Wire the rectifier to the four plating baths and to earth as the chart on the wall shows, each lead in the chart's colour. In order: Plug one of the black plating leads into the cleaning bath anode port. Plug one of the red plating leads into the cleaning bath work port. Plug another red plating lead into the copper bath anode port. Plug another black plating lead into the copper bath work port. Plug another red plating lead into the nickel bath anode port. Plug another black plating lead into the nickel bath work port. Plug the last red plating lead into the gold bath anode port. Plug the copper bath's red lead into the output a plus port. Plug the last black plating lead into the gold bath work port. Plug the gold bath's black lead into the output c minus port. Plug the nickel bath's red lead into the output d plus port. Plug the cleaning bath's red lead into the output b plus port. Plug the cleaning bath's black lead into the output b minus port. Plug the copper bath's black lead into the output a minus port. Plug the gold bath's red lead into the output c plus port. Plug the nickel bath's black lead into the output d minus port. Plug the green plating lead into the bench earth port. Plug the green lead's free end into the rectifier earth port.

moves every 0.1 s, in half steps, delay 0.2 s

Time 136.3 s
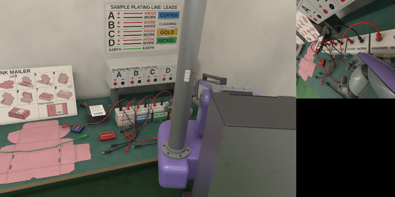C527 R532668553448536422449560562005t518531604i518565605m506536587r492531578l482532570e574627550

R481500478541438501500
R481500478543438500500
R482500477545442500500
R482500477548446501500
R484500474551448499500
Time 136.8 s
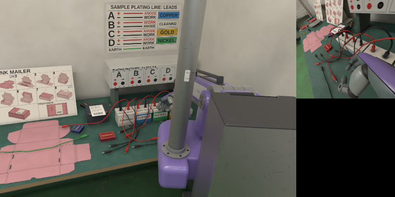C527 R529669548489565425420540546005t518531604i518565605m506536587r492531578l482532570e561621550

R485500472551450499500
R485502472548448501500
R485504472543442500500
R484506474536438499500
R485506474531432497500
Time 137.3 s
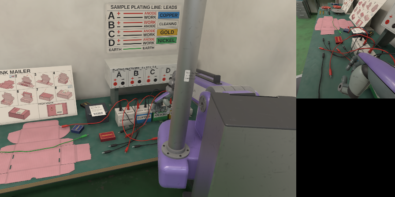C527 R525671543516589459405526519005t518531604i518565605m506536587r492531578l482532570e550614538

R485506474525432497500
R487508473523430498500
R488508475518430497500
R488508475513428495500
R487508477502428495500
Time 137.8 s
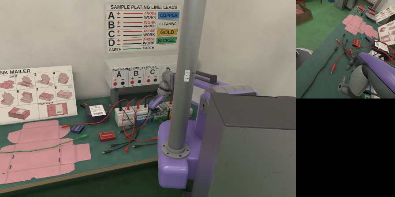C527 R522673538533594495410529469005t518531604i518565605m506536587r492531578l482532570e538612529

R489510478494428496500
R490510480487430494500
R491510482480432493500
R489510483476432492500
R489510483474432495500
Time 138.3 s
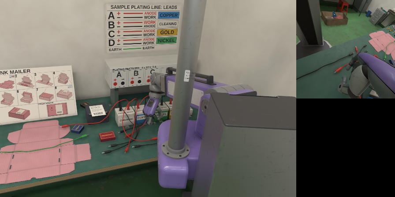C527 R519676533535593511445530422005t518531604i518565605m506536587r492531578l482532570e525615530

R490512480475430497500
R489512478478430500500
R489514478480430504500
R491516478481432507500
R492524480483440507500
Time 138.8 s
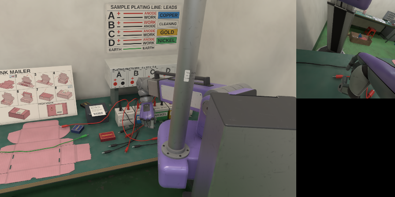C527 R516679528529595512500513401005t518531604i518565605m506536587r492531578l482532570e511622530

R493532483488450507500
R496538489491466504500
R497538493494478502500
R499534498
R499524498
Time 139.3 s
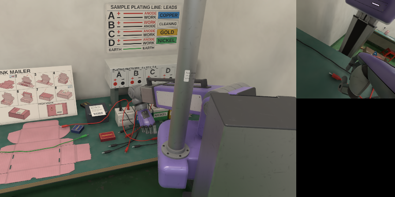C527 R514687525520597512537504407005t518531604i518565605m506536587r492531578l482532570e505630525

R502512499
hold
hold
hold
hold
R504504500
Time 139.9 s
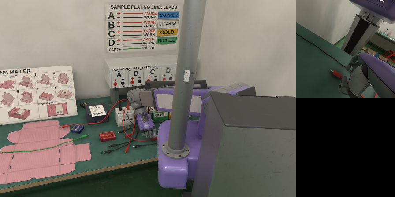C527 R514691525520597512538504408005t518531604i518565605m506536587r492531578l482532570e504632524

R510510503500502500500
R517518504500506500500
R519524505501508502500
R517524506
R512520504500504500500
R507518502
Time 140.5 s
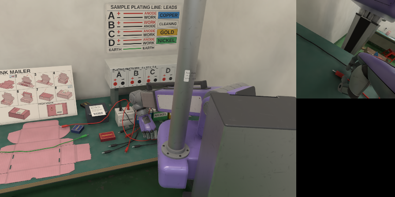C527 R517695526520597511535504406005t518531604i518565605m506536587r492531578l482532570e508636526

R504516499
R502512499
R502506499
hold
R500502500
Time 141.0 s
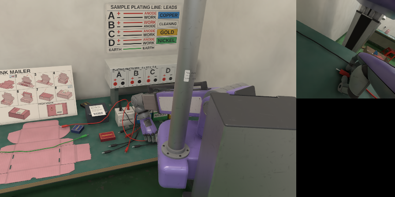C527 R518699526520597511534504406005t518531604i518565605m506536587r492531578l482532570e508639527

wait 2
Rt500503500i500498500
R502500499t500505500i500496500
hold
Ri500496500
Rt500502500i501496500
Rt500497500i500500501
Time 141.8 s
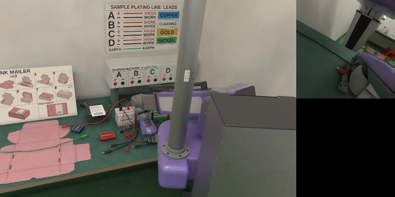C527 R518699526520597511534504406000t518535604i518561604m506536587r492531578l482532570e508640527

Rt501505497i501494497m500499498r500499498l501500499
Rt502513492i503488492m500498496r500499496l501499496
Rt502518489i503484488m500498496
Ri501485489m500498496r500499496l502499496
Rt502518489i497487492m500498496r500499496l502500496
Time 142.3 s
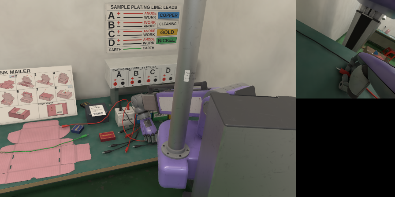C527 R518699526520597511534504406000t518536603i524557603m506535584r492531576l482532567e508640527

Rt503513493i499491496m500498496r500499496
R502496499t503509495i500495499m500499496r500499496l501499496
R502492499t503511493i501492497m501499496r500499496l500499496
R500478500t503512491i502491495m501499496r500499496
R500456500t502514491i502488494m500499496r500499496l500500497
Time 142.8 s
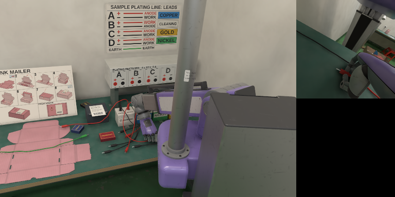C527 R518699526520597511534504406000t517537605i519558603m506532578r492529571l484531561e508639527

R497438503506506498500t502514491i502488493m500499496r500499496
R493428505513514490500t502514491m500500497r500500496l500501498
R485426510522526485500t503517489i500486491m500500498
R479432512531534481500t503519487i500485490m500501498
R474442516538542481500t504520485i501484488m500501498r500501498
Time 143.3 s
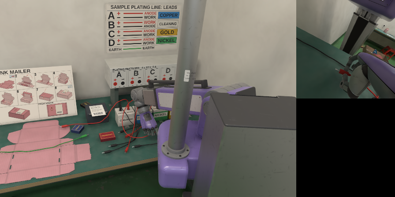C527 R517686527525596515528508404000t518537605i523557604m507531573r492528566l483531557e507627526

R474454516545548484500t504521484r500501498
R475462518550550491500m500501498
R476466516554548500500i504485489
R478468515553546509500
R478468515553546514500
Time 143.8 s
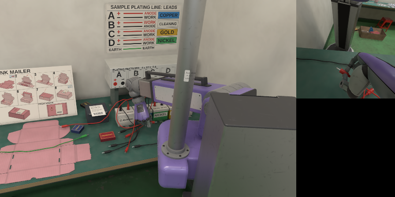C527 R511673532545583534494540409000t518537605i519556603m507532570r492529564l483531556e502615521

R477468518549550515500
R476468520544556515500
R475470523539560513500
R473468525531564509500
R472468528526566507500
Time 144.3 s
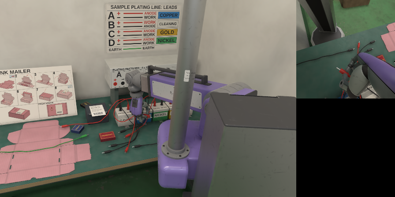C527 R505666537555571543455569443000t519537605i519556603m507533570r492529564l483531556e504606514

R472470528521568505500
R472472528517570500500
R474474527513570495500
R474478527508568488500
R477480528504568483500
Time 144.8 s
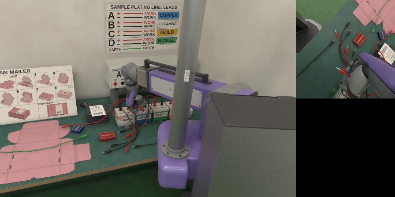C527 R499658543572566519434574491000t519537605i519556603m507533570r492529564l483531556e496601522

R477482528504568483500t503521483i504485490
R479480530508568486500
R479480528516566492500
R479480528524566495500
R480482525532566498500
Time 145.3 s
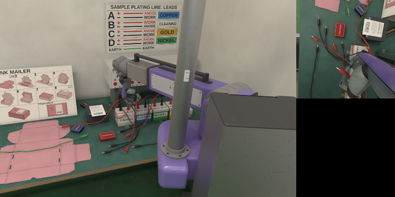C527 R493653548579557478449581530000t519537605i519557603m507533570r492529564l483531556e485599536

R482482524535566501500
R482482524536564503500
R480484525534564506500
R480484525534564506500
R481486522534564506500
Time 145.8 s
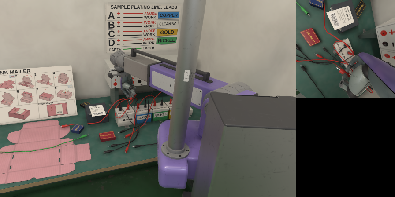C527 R487650554559567455478567571000t519537605i519557603m507533570r492529564l483531556e483594540

R482486520535564508500
R482488520536564510500
R480490521536564510500
R480492521536566510500
R480494521535564512500
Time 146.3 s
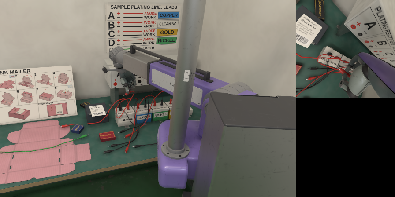C527 R481648559528584453519543588000t519537605i519557603m507533570r492529564l483531556e481591539

R480496521535566512500
R480498521536564514500
R478500519536564514500
R477502518536564516500
R477506518534562517500
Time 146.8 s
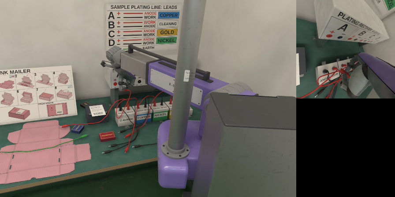C527 R474647565497596473562523575000t519537605i519557603m507533570r492529564l483531556e478592537

R479508517532558516500t502521482i503485491
R482508514529552514500
R485506510524542512500
R490504506518530508500
R493500505510516505500
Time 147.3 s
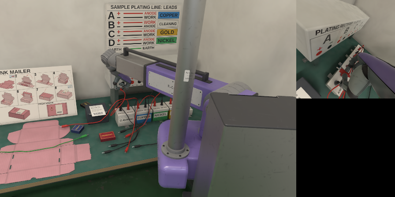C527 R468649571479598505589517542000t519537605i519557604m507533570r492529564l483531556e473595535

R498500501503506503500
R502498499501502502500
hold
hold
R502498499
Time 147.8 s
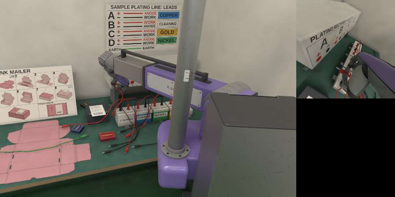C527 R466650572477596514593518534000t519538605i519557604m507533570r492529564l483531556e471596534

hold
hold
R497502514500496500500
R492506529500492500500
R485512549502488499500
R481514557503486501500
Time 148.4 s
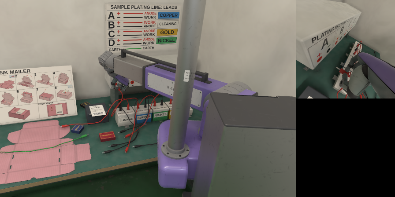C527 R465651574477596513592517536000t519538605i519557604m507533570r492529564l483531556e471597537

R484510551503488501500
R489504539
R493498526
R495498519
R496498512
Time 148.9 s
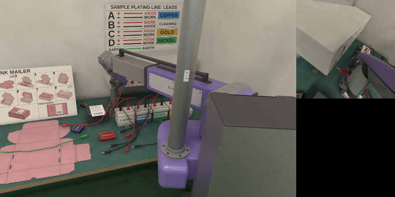C527 R461653586476596512589517543000t519538605i519557604m507533570r492529564l483531556e468599546

R499498509
hold
hold
hold
R498498505500502500500t502522480i503483489
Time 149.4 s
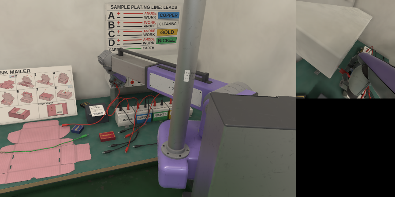C527 R461653588475596513589517543000t519538605i519557604m507533570r492529564l483531556e467599548

R497498510498506501500i503483488
R496498512498508501500t503522479i504482488
R496500512497510499500
R496500512499510498500
R495500515497508499500
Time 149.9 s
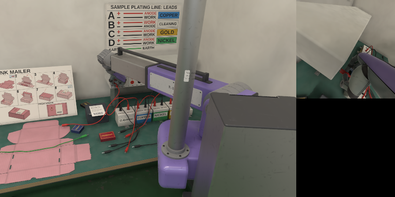C527 R460653589476596513591518538000t517538605i519557604m507533570r492529564l483531556e466599550

R496500517498508501500
R495500519498508501500
hold
Rt505521484i505481484
hold
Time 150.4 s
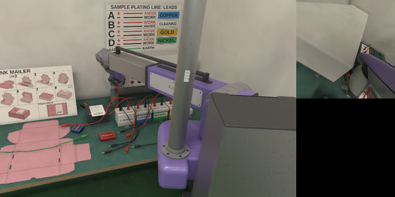C527 R459652591477596514593517532000t516538604i519557604m507533570r492529564l483531556e463598553

hold
R499502509t502512493i502489493
R500502506t501500500i500500501r500500501
R501502504t501500500i499501501r500500501
R502502499t501499500i498502501r500500499
Rr500500499
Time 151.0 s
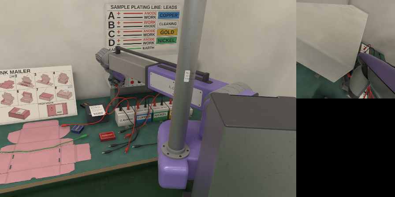C527 R459652591477596514593518532000t514537605i520557604m507533570r492529565l483531556e463598553

R503500497t501499499i499502500m500500501r499500500
R503498497t501495499i499506501m500500502r500500501l500500501
R503496497t502492499i498508501m500500503r499501505l500499505
R505488496t502492500i499506501m499502510r500501506l500500509
R510480492t502498500i500502500m500501507l500501510
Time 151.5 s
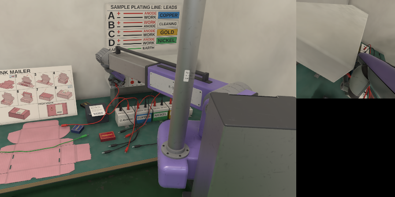C527 R460652591477596514593518532000t515533604i518562605m507533571r492529566l483531557e464598553

R518470485500502500500t501502500m499503511r500501503l499501506
R527464476500504500500r499501503l499501504
R548466468500508500500i500499500m500502507r499501503
R570474464501514502500m500501503r500501503l500501502
R595486463501520502500m500501502r500501503l501501502
